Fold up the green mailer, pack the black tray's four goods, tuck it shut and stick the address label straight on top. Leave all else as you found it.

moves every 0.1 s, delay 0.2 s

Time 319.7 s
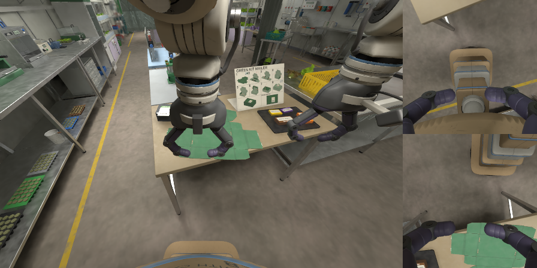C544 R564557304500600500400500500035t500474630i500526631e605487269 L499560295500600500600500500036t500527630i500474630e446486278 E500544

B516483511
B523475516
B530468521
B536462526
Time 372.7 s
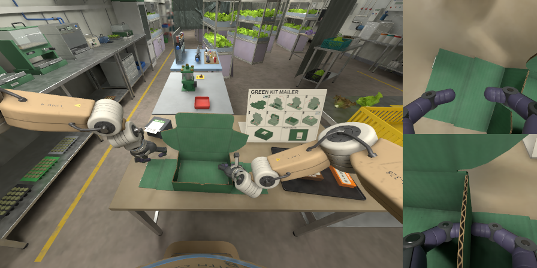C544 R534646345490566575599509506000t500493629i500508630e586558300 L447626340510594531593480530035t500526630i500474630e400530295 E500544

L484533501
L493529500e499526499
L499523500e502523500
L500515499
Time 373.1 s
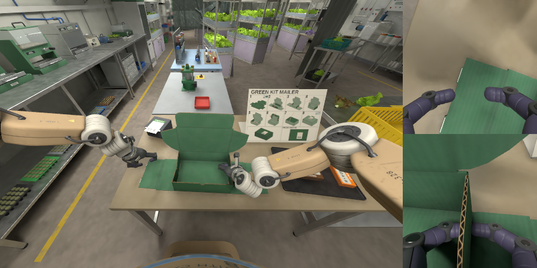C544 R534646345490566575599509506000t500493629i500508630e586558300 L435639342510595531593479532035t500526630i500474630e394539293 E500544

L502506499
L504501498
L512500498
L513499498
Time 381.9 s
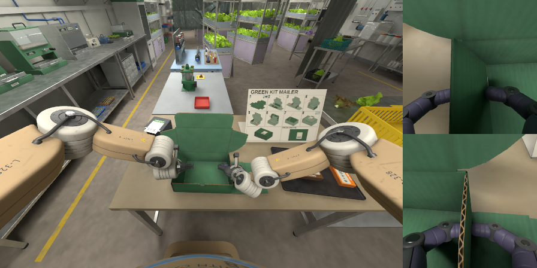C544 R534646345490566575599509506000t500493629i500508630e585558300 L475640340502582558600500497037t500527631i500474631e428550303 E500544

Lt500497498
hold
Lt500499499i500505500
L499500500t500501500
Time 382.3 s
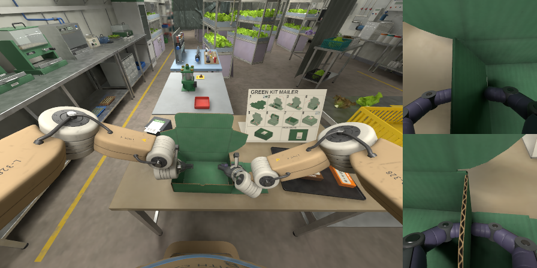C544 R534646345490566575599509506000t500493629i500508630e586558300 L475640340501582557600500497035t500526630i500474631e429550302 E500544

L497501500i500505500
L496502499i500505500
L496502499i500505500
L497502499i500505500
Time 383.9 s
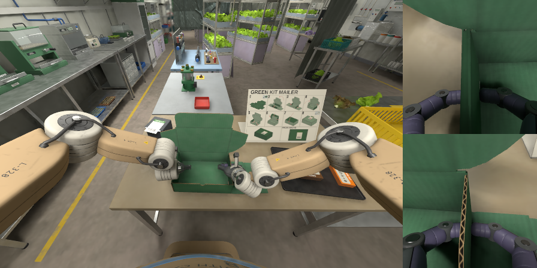C544 R534646345490566575599509506000t500493629i500508630e585558300 L472644341497582557600503500011t500518628i500490627e430553303 E500544

hold
hold
L500511498t500494497i500513494
L500513498t500496498i500510496
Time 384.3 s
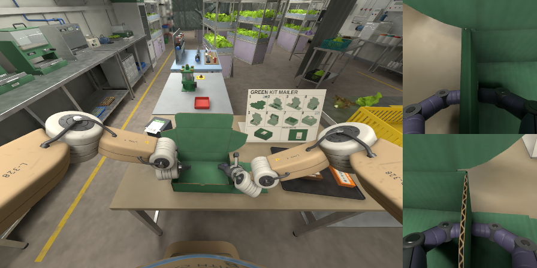C544 R534646346490566575599509506000t500493629i500508630e585558301 L472644341497583556600504501009t500516628i500490627e430553303 E500544

Lt500498499i500508497
Lt500500499i500507498
Lt500501500i500506499
Li500505499
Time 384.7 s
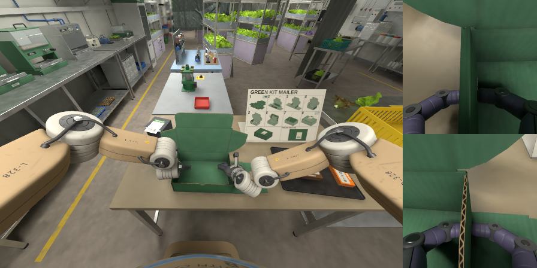C544 R534646346490566575599509506000t500493629i500508630e585558301 L472645341496583555600504501009t500516627i500490627e430553303 E500544

Li500504499
Lt500500501
Lt500501501i500504499
hold
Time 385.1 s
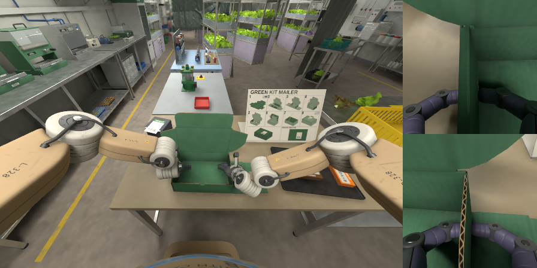C544 R534646346490566575599509506000t500493629i500508630e585558301 L472645341496584554600504500011t500517627i500490628e430553303 E500544

hold
Li500504499
Li500503499
L499512500i500503500
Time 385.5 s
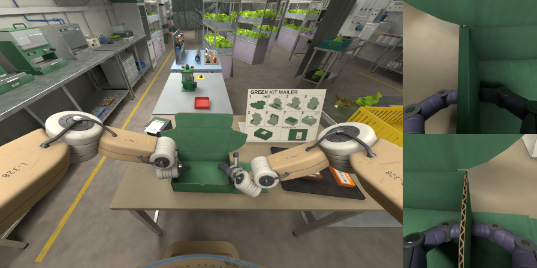C544 R534646346490566575599509506000t500493629i500508630e585558301 L472645341497584554600504500012t500518628i500490628e430553303 E500544

L499514500t500501500i500502500
hold
hold
hold
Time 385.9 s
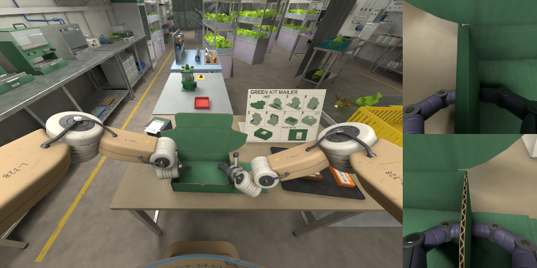C544 R534646346490566575599509506000t500493629i500508630e585558301 L472645341497584554600504500013t500519628i500489629e430553303 E500544

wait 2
L498504500505501500500t500499500i500504499
L498497500505501501500t500494498i500511495
L499495500t500489494i500518488
Lt500488494i500519487
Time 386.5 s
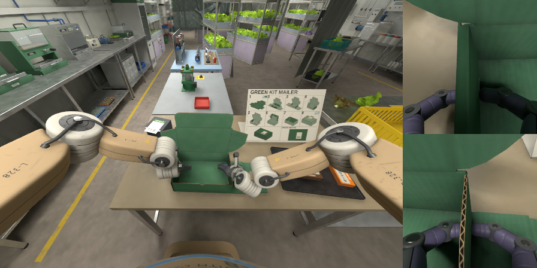C544 R534646346490566575599509506000t500493629i500508630e585558301 L472645341496585553600504500014t500519628i500489629e430553303 E500544

L500496499504500499500t500489496i500519488
L501497499t500490496i500521486
L501500499i500521485
L501504499t500492497i500519488
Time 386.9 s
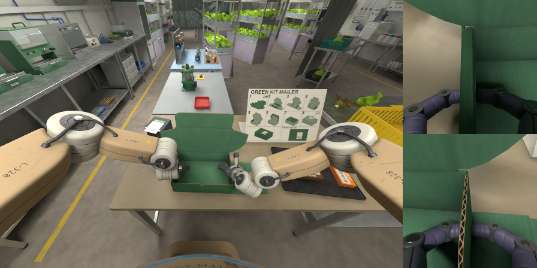C544 R534646345490566575599509506000t500493629i500508630e586558300 L471644340495583556600506501005t500513627i500492629e431553302 E500544

L501507499t500492496i500519487
L500509499t500490495i500521485
L500509499t500488494i500522484
hold
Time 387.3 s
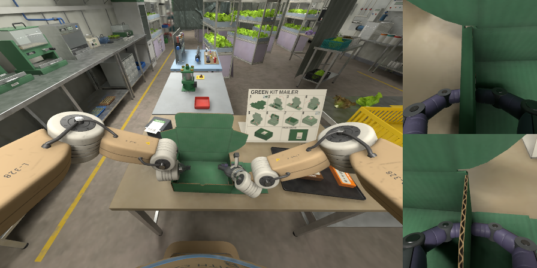C544 R534646345490566575599509506000t500493629i500508630e586558300 L472644341496582557600505501004t500513628i500492630e431553302 E500544

hold
L500511499t500491496i500519488
L500513499t500493497i500517490
L500514499t500495498i500515492
Lt500496499i500513493
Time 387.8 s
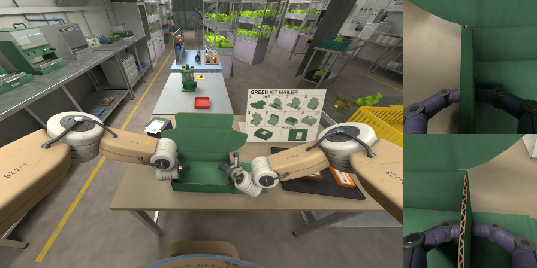C544 R534646346490566575599509506000t500493629i500508630e586558301 L472645341496583556600505501004t500513627i500492630e431553303 E500544

Li500512494
Lt500497499i500511494
Li500511495
Li500510495
Lt500498500
hold
Li500509496
L500514499t500499500i500507497
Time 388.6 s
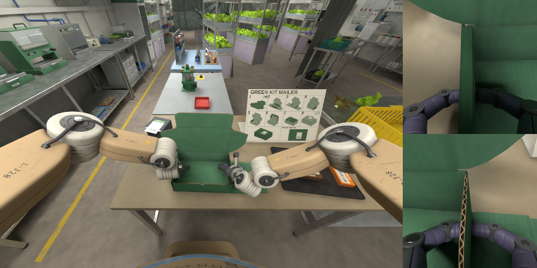C544 R534646346490566575599509506000t500493629i500508630e586558301 L471645341496583555600505501005t500513628i500492630e431553303 E500544

L500515499t500500501i500506498
hold
Lt500501501i500506498
Li500505499
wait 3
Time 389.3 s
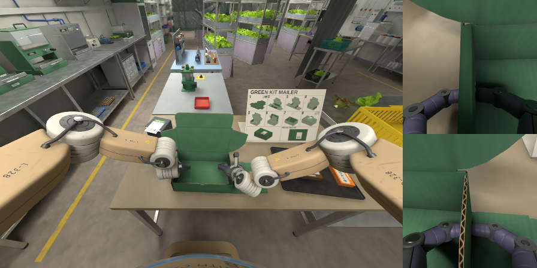C544 R534646346490566575599509506000t500493629i500508630e585558301 L472645341496584554600505501006t500514629i500491630e431553303 E500544

L501505500505502498500t500496498i500510495
L502498500505504496500t500491495i500517489e492495501
L501496500505503496500t500487492i500524483
L501496500t500489493
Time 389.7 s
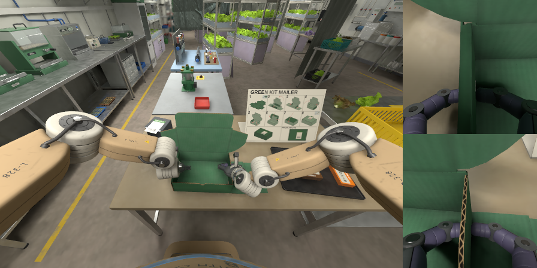C544 R534646346490566575599509506000t500493629i500508630e585558301 L472645341497584554600503500006t500514629i500491631e430553303 E500544

Lt500488493i500525482
hold
L502501499
L502504499i500525481
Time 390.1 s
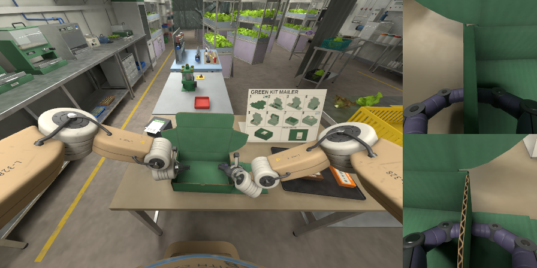C544 R534646345490566575599509506000t500493629i500508630e586558300 L472644340501583556600501498004t500512629i500492631e428551302 E500544

L502506499
L502508499
hold
hold
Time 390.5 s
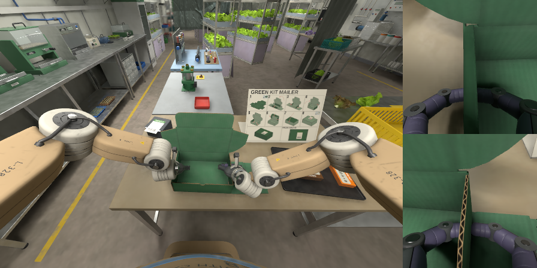C544 R534646345490566575599509506000t500493629i500508630e586558300 L472645341501583556600500497004t500512629i500492631e428551302 E500544

L502512499t500489493i500523484
L502515499t500491495i500520487
Lt500493496i500518489
Lt500494497i500516491
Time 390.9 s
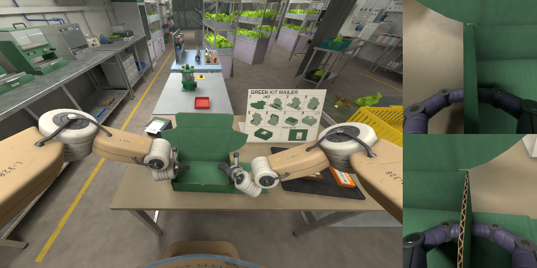C544 R534646346490566575599509506000t500493629i500508630e586558301 L472645341502583556600500497004t500512628i500492631e428552303 E500544

Li500515492
Lt500495498i500514493
Li500513493
Lt500496498
hold
Lt500496499i500512494
L501514499503500501500t500497499
L501515499i500511495
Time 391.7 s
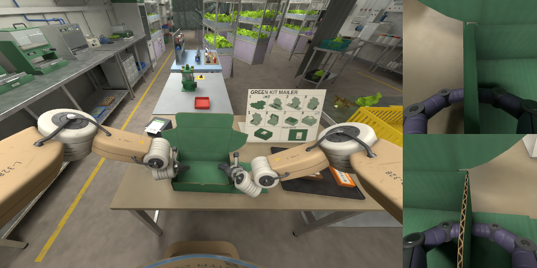C544 R534646346490566575599509506000t500493629i500508630e586558301 L472645341502583555600499497004t500512628i500491631e427551303 E500544

L501516499503499502500t500498500i500510496
Li500509496
Lt500498500
hold
L501516499504499502500t500498500i500508497
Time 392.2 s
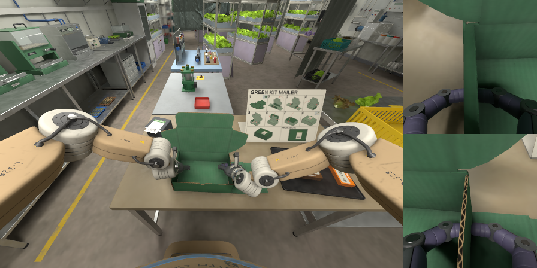C544 R534646346490566575599509506000t500493629i500508630e586559301 L472645342501584555600500497005t500513628i500492631e428552303 E500544

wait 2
L501512499504499503500t500499500i500507497
L501509500
L501506500505498503500i500506498
L501504500t500499500i500505498
Lt500499500
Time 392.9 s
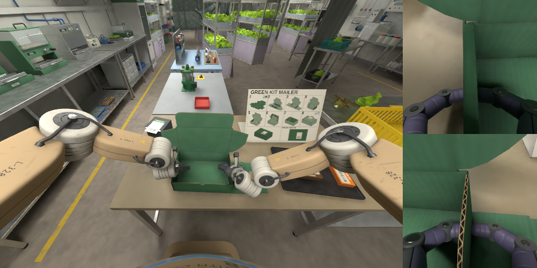C544 R534646346490566575599509506000t500493629i500508630e586558301 L472645341501584554600501497005t500514629i500492631e428551303 E500544

L501504499
Lt500499500
Li500504498
hold
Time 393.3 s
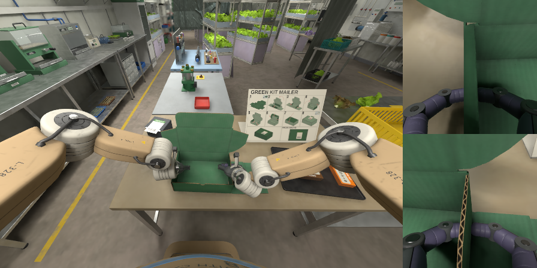C544 R534646345490566575599509506000t500493629i500508630e586558300 L472645341500583555600502498005t500514630i500492631e429552303 E500544

hold
R499504498 L502504499
R499503498503500500500 L502503499
R499502498502500500500 L501502499
R498501498 L501501499
hold
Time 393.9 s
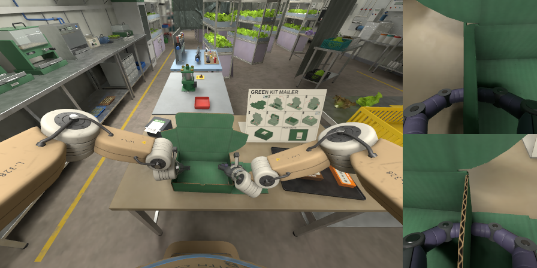C544 R534646345490566575599509505000t500493629i500508630e586558300 L472645341500583556600502498006t500514630i500492631e429552302 E500544

hold
hold
R499500498502499500500
R499499498501499500500
hold
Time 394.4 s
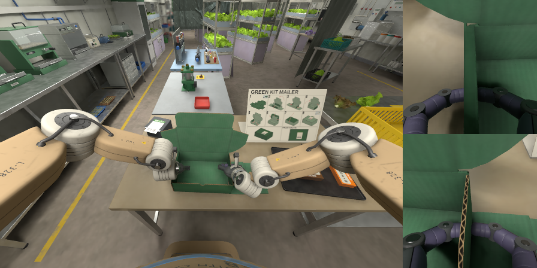C544 R534646345490566575599509505000t500493629i500508630e586558300 L472644340499583556600502498006t500514630i500492631e429552302 E500544

R498499498
hold
hold
R499499499
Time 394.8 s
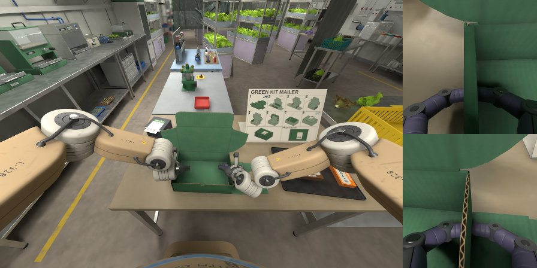C544 R534646344490566574599508506000t500493629i500508631e586558299 L472644340499583556600502498006t500514630i500492631e429551302 E500544

L502502499
R499499498500500501500 L502505499
L501509499
L501512499
